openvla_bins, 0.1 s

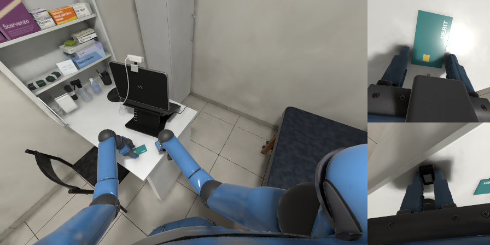R -125 149 914, -19 36 91, -85 41 -33, 21. L -299 173 897, 29 47 83, 48 68 -55, 63. Camera 824, 0 -63 -78

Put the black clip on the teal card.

128 126 126 128 128 128 44 128 126 125 128 128 128 172
